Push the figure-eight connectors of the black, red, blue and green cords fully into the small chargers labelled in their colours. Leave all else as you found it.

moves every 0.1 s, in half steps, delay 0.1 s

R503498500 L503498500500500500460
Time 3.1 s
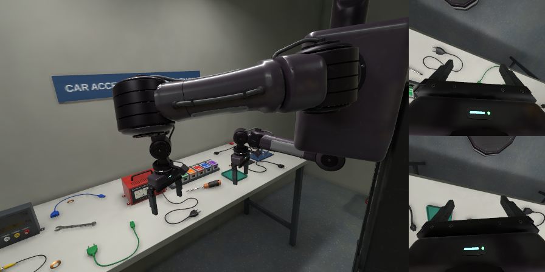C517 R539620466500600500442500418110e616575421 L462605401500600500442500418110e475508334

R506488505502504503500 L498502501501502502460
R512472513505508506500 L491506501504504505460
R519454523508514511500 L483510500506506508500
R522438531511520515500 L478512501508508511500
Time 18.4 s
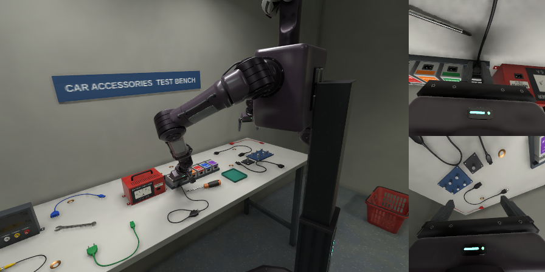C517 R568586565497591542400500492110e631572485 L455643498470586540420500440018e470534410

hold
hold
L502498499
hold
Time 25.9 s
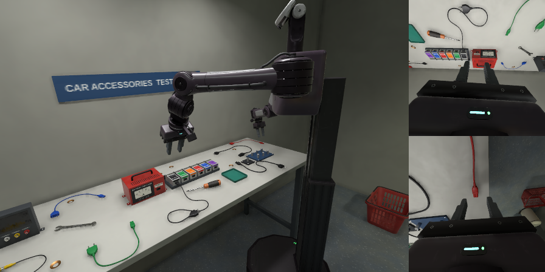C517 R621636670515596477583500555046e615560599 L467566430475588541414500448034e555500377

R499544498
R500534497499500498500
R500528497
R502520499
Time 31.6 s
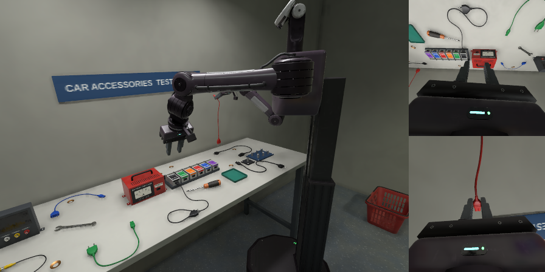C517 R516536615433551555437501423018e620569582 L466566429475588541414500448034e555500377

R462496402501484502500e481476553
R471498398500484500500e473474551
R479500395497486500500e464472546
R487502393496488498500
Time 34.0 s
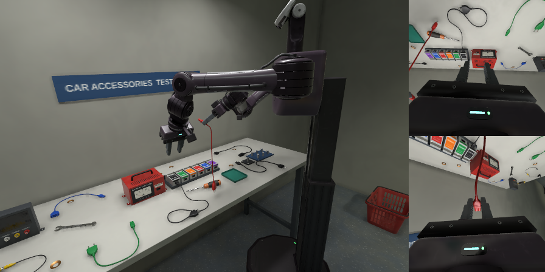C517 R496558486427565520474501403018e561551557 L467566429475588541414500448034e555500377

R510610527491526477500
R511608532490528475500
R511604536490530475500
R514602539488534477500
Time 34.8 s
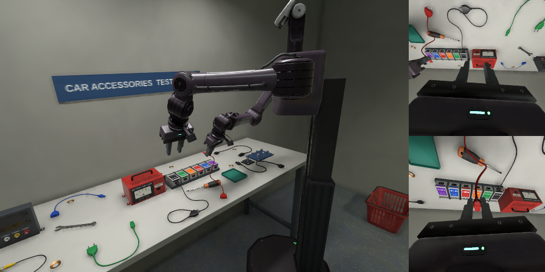C517 R500605500468590530433501426018e576564553 L467566429475588541414500448034e555500377

R509602533484528484500
R503600532486524488500
R497600530490514493500
R491596529493506497500e494496492
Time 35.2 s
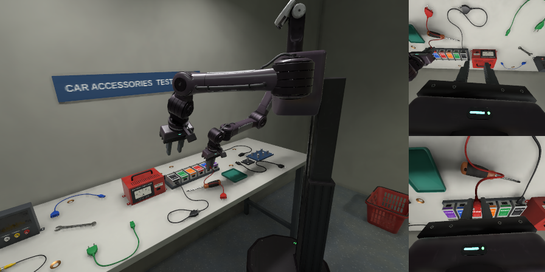C517 R500628507483595524421501439018e581566550 L467566429475588541414500448034e555500377

R483580534
R475558538
R481530531
R488506521
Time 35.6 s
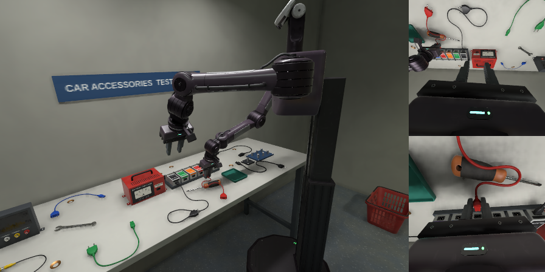C517 R496642514483596523420501440018e578565550 L466566429475588541414500448034e555500377

hold
R501496504
hold
hold
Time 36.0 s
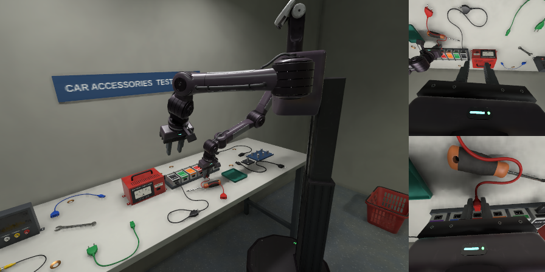C517 R495642515483596523420501440018e578564550 L467566429475587541414500448034e555500376

hold
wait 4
R500498507
R497498510
R497498510
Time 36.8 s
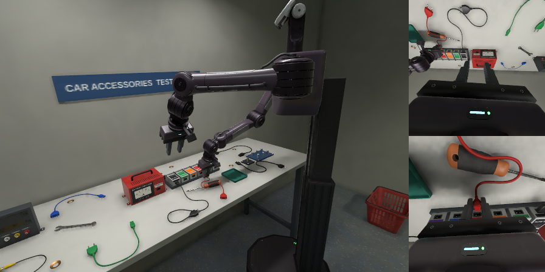C517 R494642516483596523420501440018e578564550 L467566429475587541414500448034e555500377

R499496506
R501496504
R501498504
hold
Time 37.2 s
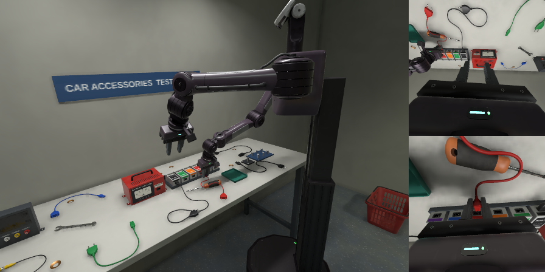C517 R494642517483596523420501440018e578564551 L467566429475588541414500448034e555500377

hold
hold
R502496503500502500500
R503494508
R501494509
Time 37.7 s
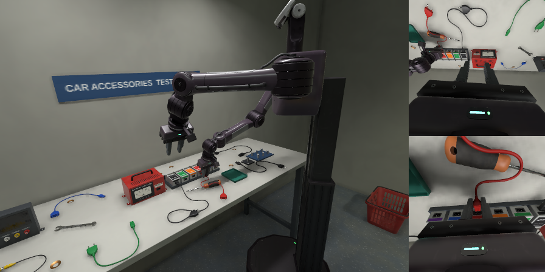C517 R493641518483596524420501440018e578564551 L467566429475587541414500448034e555500377

R501498509
R499498508
R499498508
R497498510
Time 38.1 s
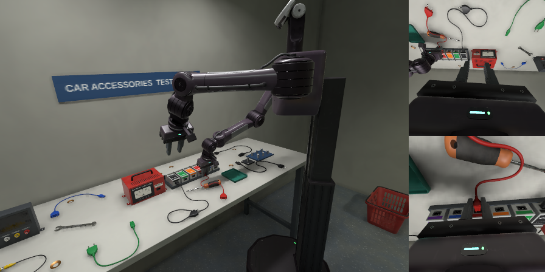C517 R493641519483596524420501440018e578564551 L467566429475588541414500448034e555500377

R497498510
R495498511
R497498512
R497498510500502503500
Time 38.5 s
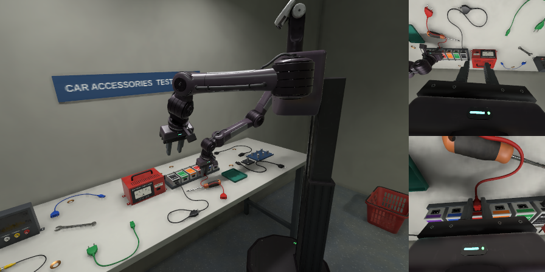C517 R492641520484596523420501440018e577564551 L467566429475587542414500448034e555500376

hold
hold
R497500512
R493498515
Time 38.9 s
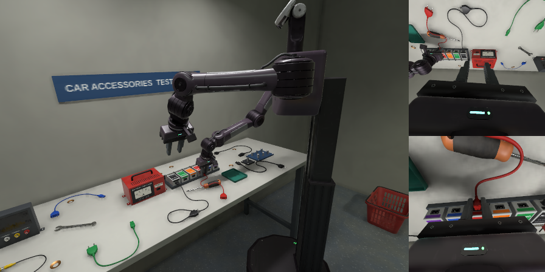C517 R491641521483596523419500441018e577564552 L467566429475587541414500448034e555500377

R493498517
R490498520
R486500525
R484500526
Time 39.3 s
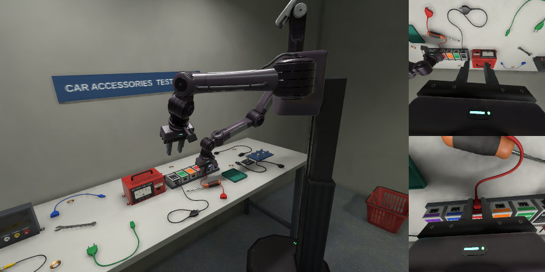C517 R491641522484596522420500440019e576563552 L467566429475587542414500448034e555500377

R486498525
hold
hold
hold
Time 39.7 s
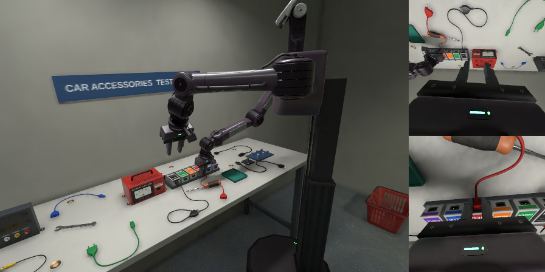C517 R490641523484596522420500440018e576563552 L467566429475587542414500448034e554500377

R497498512
R501498504
R506498501
R508498497
R508498497
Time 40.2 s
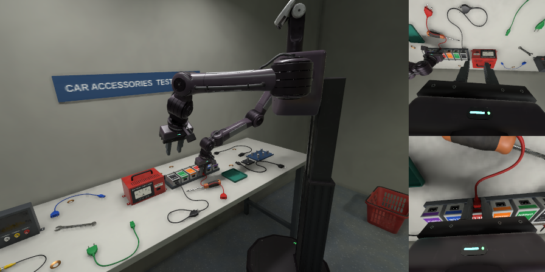C517 R490641523483596523419500441018e577564552 L466566430475588541414500448034e555500377

hold
R507498500
R506498501
hold
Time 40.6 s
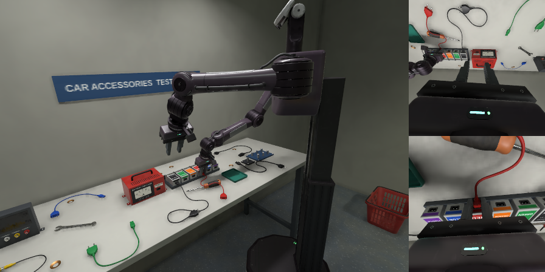C517 R490641523482596523419500441018e577564552 L466566429475587541414500448034e555500376

R506498501
hold
hold
R506498501500500500516
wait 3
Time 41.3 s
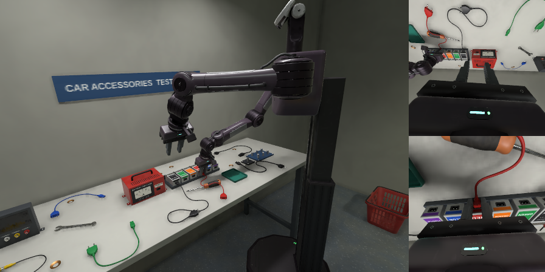C517 R490641523482596523419500441020e577564552 L467566429475588541414500448034e555500376

hold
hold
hold
hold
R503486498 L506512505496512498512
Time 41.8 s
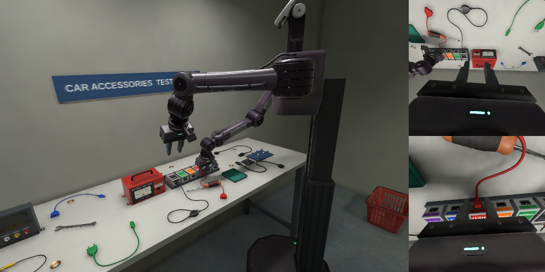C517 R490641523482596524419500441034e577564552 L467566429475587541414500448034e555500377

R506474495 L509526509492524496500
R508466494 L511538512486534495500
R508458497 L512548513484542494500
R509450499499498498500 L513554515479548495500
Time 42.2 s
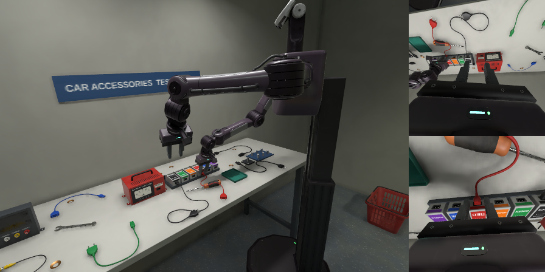C517 R491635521482596523419500441034e579565554 L468573431486591539406500467036e547501381

R512444503499496498500 L511556515478550496500
R513444515499492498500 L512558513479552498500
R514448529499486498500 L512558513478552501500
R515456541498482497500 L511556512478552504500
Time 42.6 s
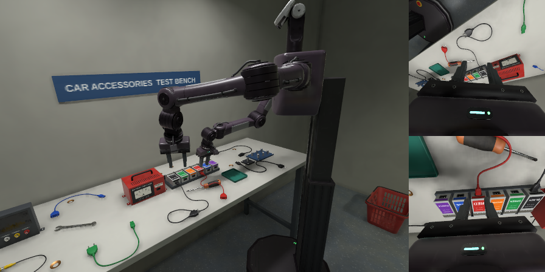C517 R493624523482596521422500437034e583567557 L470586434502596526400500506046e535502390

R513462549498480497500 L509556513477552506500e457502543
R515472556499478498500 L507556513479552508500
R516480557499478498500 L504554512480552510500
R515484556499478498500 L507558513481552511500
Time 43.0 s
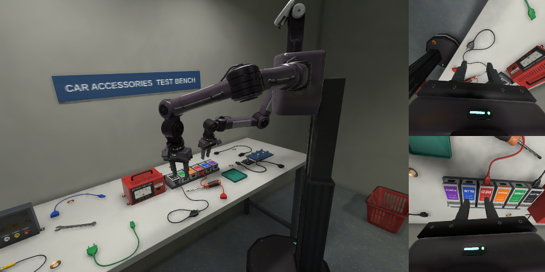C517 R496616534481597517434500425034e591570560 L471599436504600509411500545046e528504398

R513488549499480498500 L504556512482550513500
R512492543499482498500 L504550512485546513500
R511492536500484497500 L502542513488542514500
R509494530502488499500 L503534510491532511500
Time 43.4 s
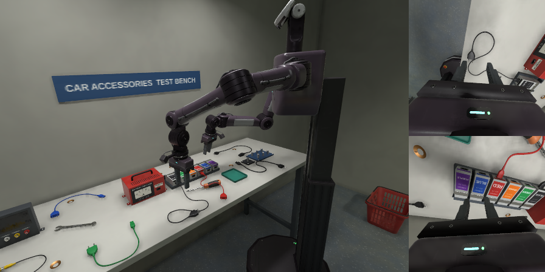C517 R498614545480597513446500416034e596572561 L471612439496600496433500574046e526507403

R506496523500492500500 L503524508494522509500
R505498514 L502510503498512504500
hold
R503498500 L503498500
